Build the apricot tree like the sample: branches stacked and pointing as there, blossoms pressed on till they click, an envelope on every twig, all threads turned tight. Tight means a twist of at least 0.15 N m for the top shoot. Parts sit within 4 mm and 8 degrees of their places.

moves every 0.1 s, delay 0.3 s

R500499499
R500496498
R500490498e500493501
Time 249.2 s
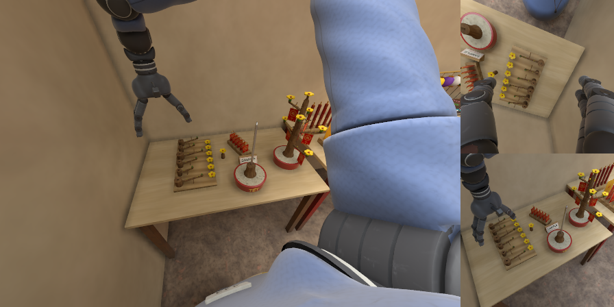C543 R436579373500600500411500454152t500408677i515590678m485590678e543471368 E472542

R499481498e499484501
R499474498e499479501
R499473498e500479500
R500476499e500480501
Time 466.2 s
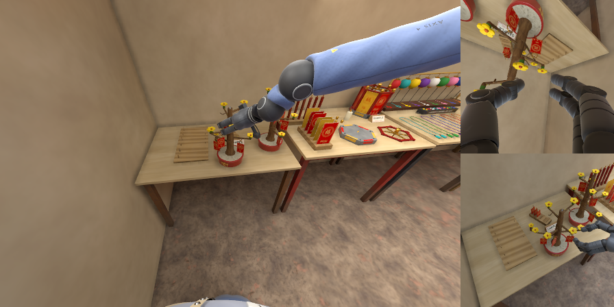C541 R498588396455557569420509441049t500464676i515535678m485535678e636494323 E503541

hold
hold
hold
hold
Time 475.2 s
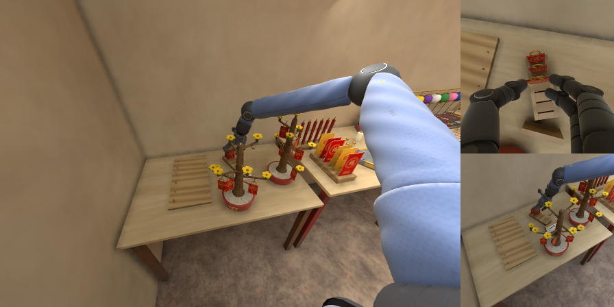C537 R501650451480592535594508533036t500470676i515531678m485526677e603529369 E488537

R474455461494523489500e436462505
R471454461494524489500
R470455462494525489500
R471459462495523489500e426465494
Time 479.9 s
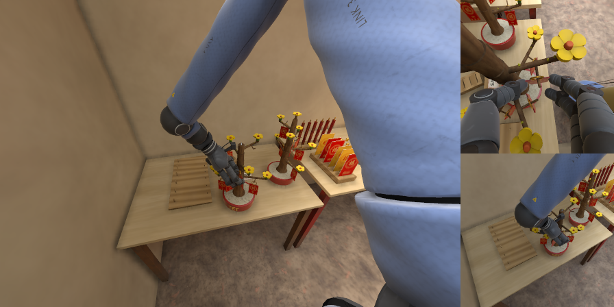C537 R506622365552585509507506400036t500470676i515531678m485526677e535466345 E488537

hold
hold
hold
R501498499
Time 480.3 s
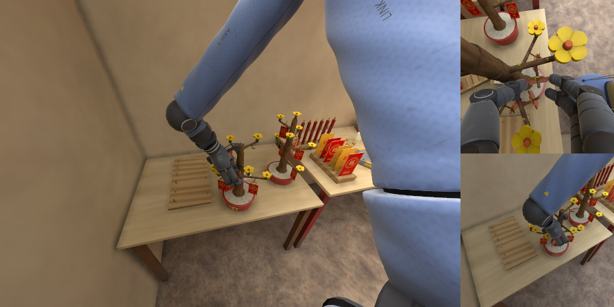C537 R505621365547587511506509401036t500470676i515531678m485526677e538466346 E488537

hold
hold
hold
Rt500501500i500497499
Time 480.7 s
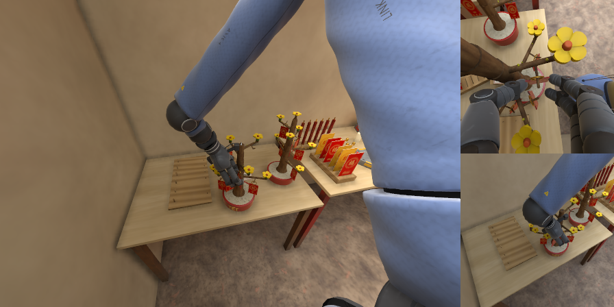C537 R505621365547587511506509401036t500470676i515531678m485526677e538466346 E488537

R500498498t500499500i500499500
Rt500499500i500502500m500502500
Rt500498500i500503500m500503500
Rt500497500i500504500m500505500
Rt500497500i500503500m500505500
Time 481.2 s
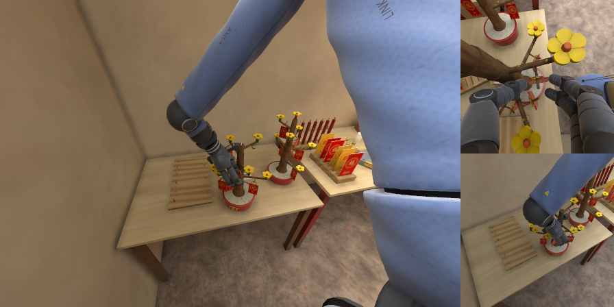C537 R505621365547587511506509401038t500468677i515532679m485526677e538465346 E488537

Rt500497500i500501500m500505501
hold
hold
Rm500501500
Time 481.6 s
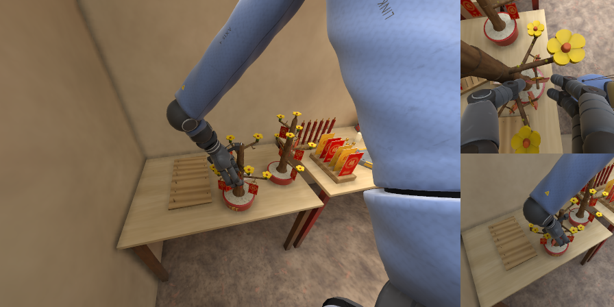C537 R505621365547587511506509401046t500465677i515535679m485532678e538465346 E488537

R499498499m500501500
R498498499
hold
R499499499
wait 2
R493493497t500497500i500502500m500503500
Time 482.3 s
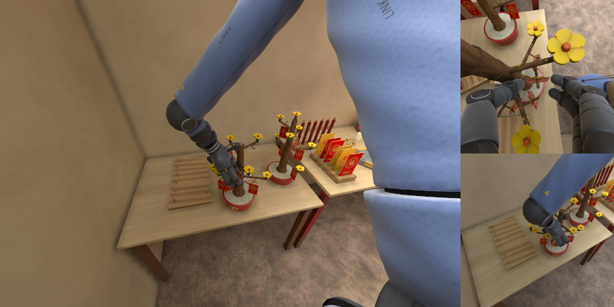C537 R505621365547587511506509401048t500464677i515535679m485534678e538465346 E488537

R487487496
R481480494501500501500
R478476492501501503500
R475468489500503508500
R471460487500505512500
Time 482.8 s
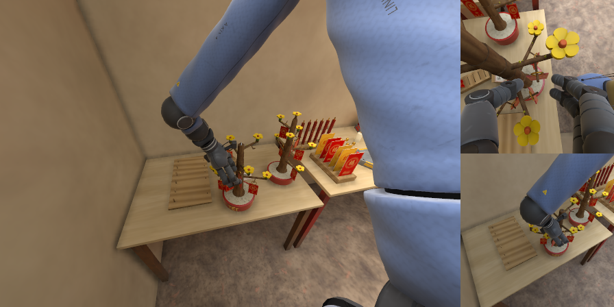C537 R500616364547588511506510401053t500461677i515537679m485537678e537463343 E488537

R470457488501506516500e544483486
R470458492501507518500e548487488
R476468506501508517500
R484481522501508513500
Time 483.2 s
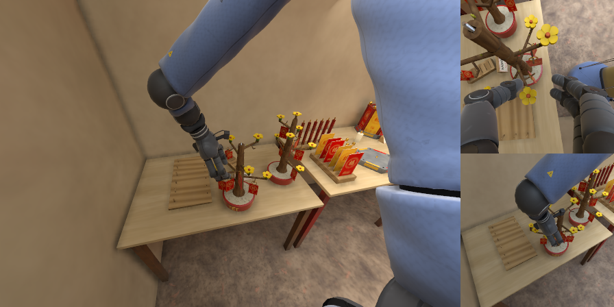C537 R489602359533594510499511401053t500461677i515537679m485537678e548456337 E488537

R494497541501508510500
R500508553502508508500e520520518
R504513559503508507500e515522519
R505513561503508506500e512523520
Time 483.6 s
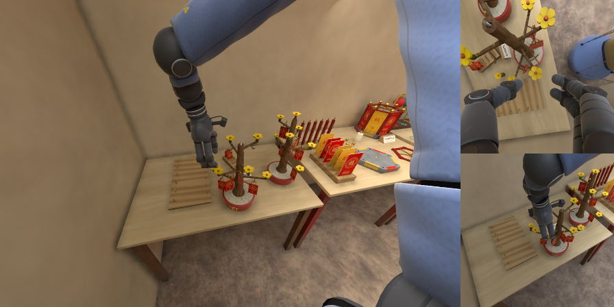C537 R481593368515598509485511402053t500461677i515537679m485537678e563457339 E488537

R506514561503508506500e510524521
R506515561504509505500
R506514562504509506500
R505514561503508506500e506527520
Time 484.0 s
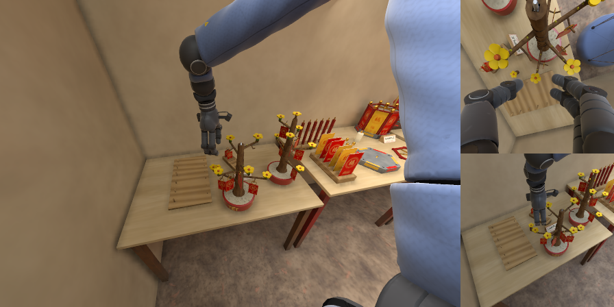C537 R483599393507599510473512405053t500461677i515537679m485537678e568466346 E488537

R506514561503508506500e503527519
R505515560503508506500e507536524
R506518557504508507500e519552531
R509524552504508507500e529565533
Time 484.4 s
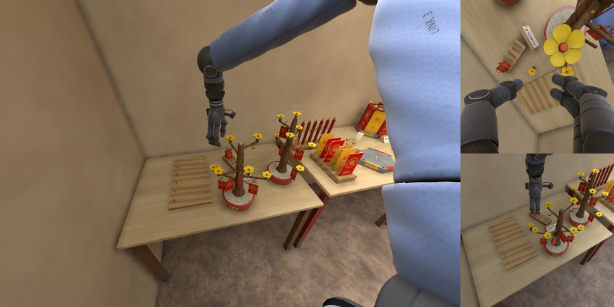C537 R485605420501599512460511409053t500461677i515537679m485537678e570476354 E488537

R514534541505508509500e537565527
R516544531507508510500e540557518
R517551520508508512500e546552510
R518556514508508513500e549552505
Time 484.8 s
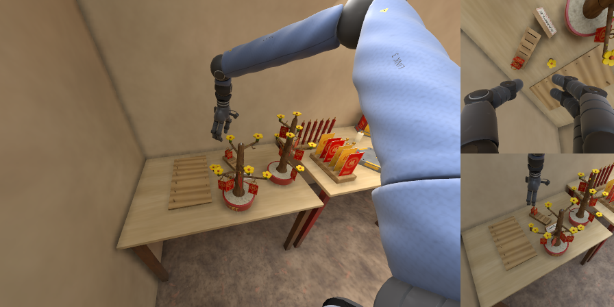C537 R489616442492598516448510415053t500461677i515537679m485537678e581499365 E488537

R519559511507507514500e550553501
R520560511507507515500e548557499
R520561511507507515500e546558496
R519557511507507514500e541557494
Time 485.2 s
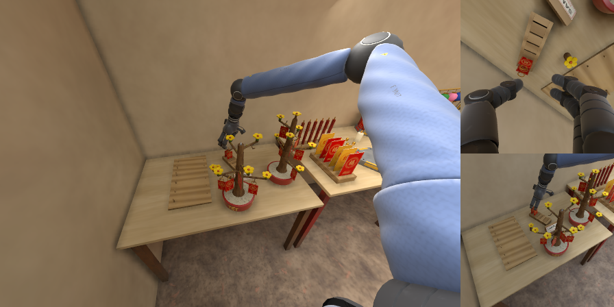C537 R496639450477594527437507422053t500461677i515537679m485537678e599519368 E488537

R512535506505504510500e526538495
Re512517497
R498498498501500501500
hold
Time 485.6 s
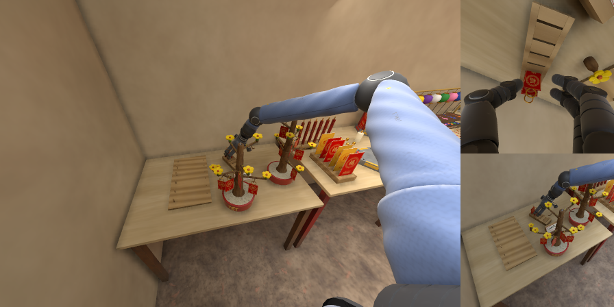C537 R503661455464586536430501429053t500461677i515537679m485537678e613539366 E488537

R499500499
R497504504
R494508508501501501500
R492509509
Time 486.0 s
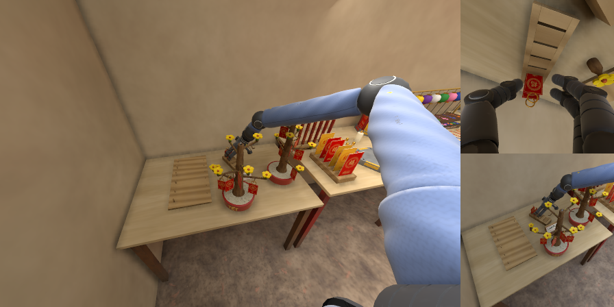C537 R503661455464586537430501429053t500461677i515537679m485537678e614539366 E488537

R493507508
R493506506
R495505505
R497502503
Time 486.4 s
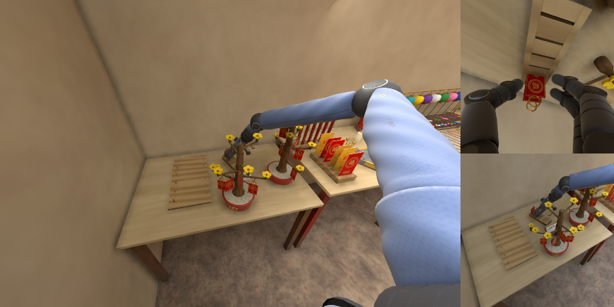C537 R500665459463585538429501429053t500461677i515537679m485537678e610542368 E488537

hold
hold
hold
R500499500t500505500i500494500m500495500
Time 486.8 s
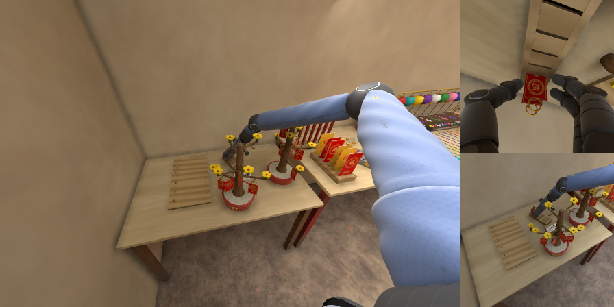C537 R499667460463585538429501429053t500461677i515537679m485537678e609544369 E488537

R499500501
Rt500505500i500494500m500495500
Rt500505500i500495500m500495500
Rt500505500m500495500
Rt500502499i500497499m500498499
Rt500503499i500498499m500497499
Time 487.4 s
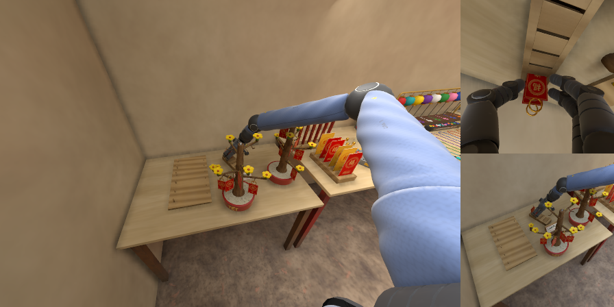C537 R499667461463585538429501429043t500466677i515531679m485532678e608544369 E488537

Ri500498499
R499496499t500505499i500497499m500495499
R499484499
R498470497t500504499e503486497
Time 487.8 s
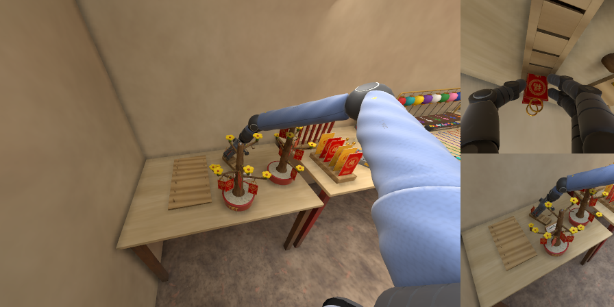C537 R499667461463585538429501429039t500468676i515527678m485531678e608544369 E488537

R494462492499503500500e501481497
R487464484497506500500e496482499
R478466474494511500500e487480502
R470467465492516500500
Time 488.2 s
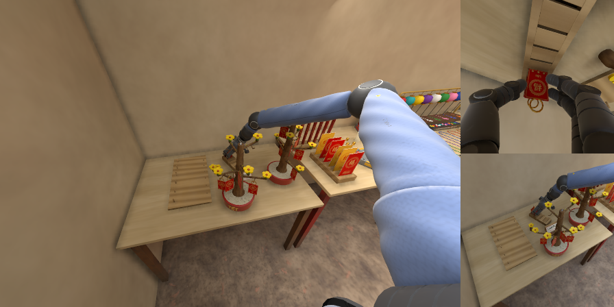C537 R498660460463585538429501430037t500469676i515525677m485531678e609539368 E488537

R464468459491519500500
R462470455491520499500
R461470453491521499500e459478509
R461470453492522499500e456476508
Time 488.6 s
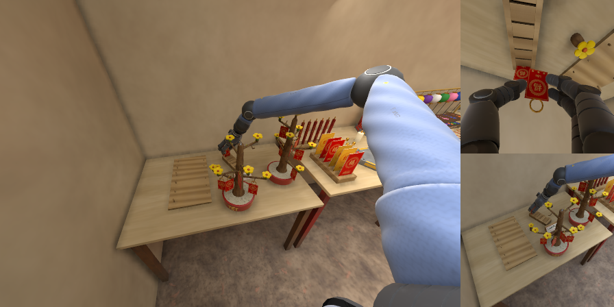C537 R489646449469588537417495444037t500469676i515525677m485531678e603530369 E488537

R461469454493522499500e453477507
R462470454493522499500e451477505
R467470454494523499500
R474470453494525498500e454476500
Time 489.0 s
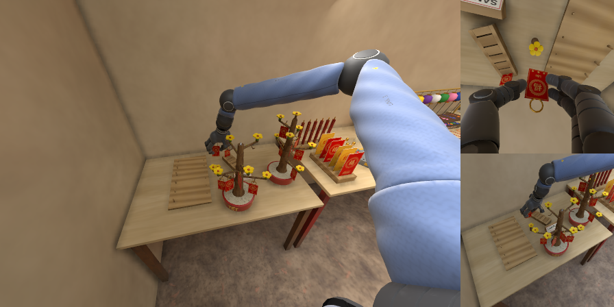C537 R474634430480592535404490473037t500469676i515525677m485531678e587520372 E488537

R489470452494527498500e458458490
R504472452495529498500e466443480
R519472452497532497500e479452480
R529473453497534497500e490467484
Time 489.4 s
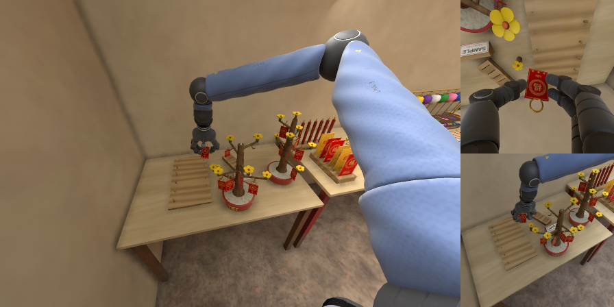C537 R462622411493594532401490508037t500469676i515525677m485531678e569506370 E488537

R532477456498533497500e491461479
R531481462499529496500e486450470
R526487472500522496500e486455471
R522493483500515497500e493469479
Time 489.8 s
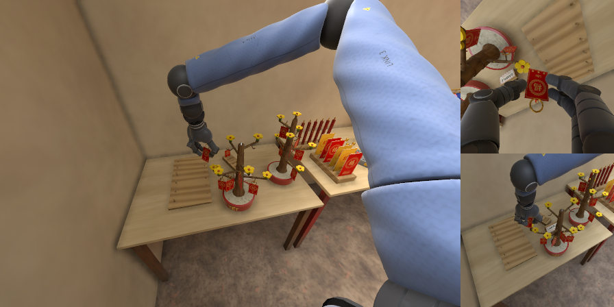C537 R472611392509596528415492552037t500469676i515525677m485531678e564487362 E488537

R518502496499508499500e501488491
R515507504
R509505504
R502500500500500499500
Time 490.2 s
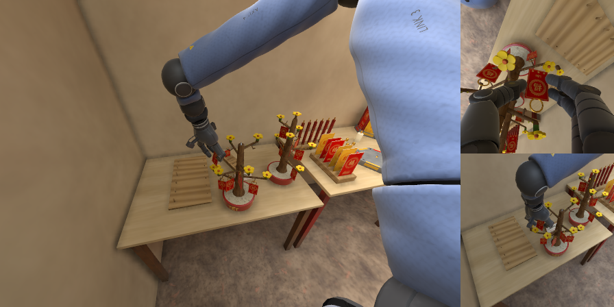C537 R483607382520595525433494574037t500469676i515525677m485531678e561473353 E488537

hold
hold
hold
hold
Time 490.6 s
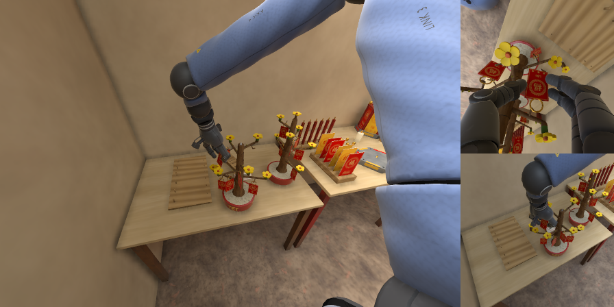C537 R486609383520595524434495575037t500469676i515525677m485531678e562473352 E488537

R500499500
hold
hold
hold
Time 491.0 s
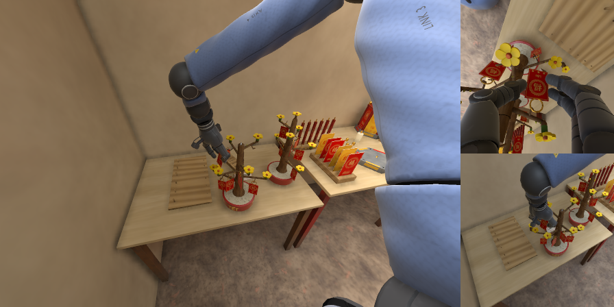C537 R486608383520595524434495575037t500469676i515525677m485531678e562473353 E488537

R506500502
R511501504499500500500
R513502505
R510504504
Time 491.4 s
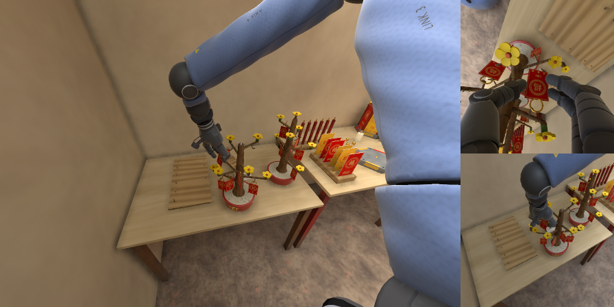C537 R487609384521595524433495575037t500469676i515525677m485531678e563473353 E488537

R507506503
R506507503500500500500
R506507503
R506507502
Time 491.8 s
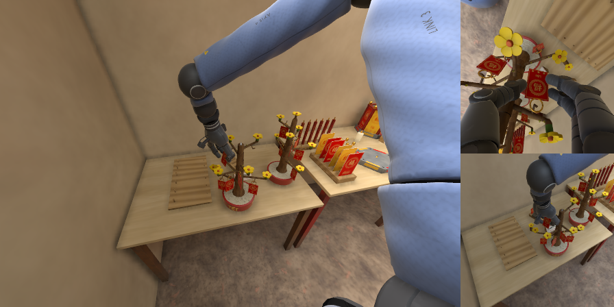C537 R492611386520595523434496575037t500469676i515525677m485531678e567475354 E488537

R503504500
hold
hold
R499498499
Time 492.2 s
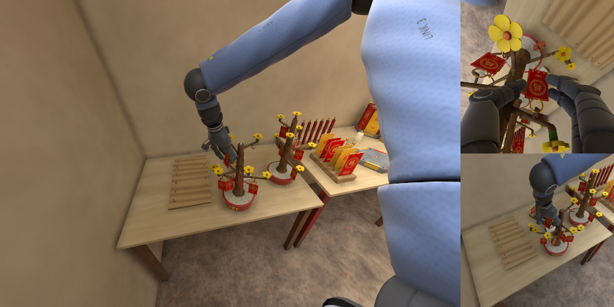C537 R494614387520595523434496575037t500469676i515525677m485531678e569478355 E488537

hold
hold
R499498499
hold
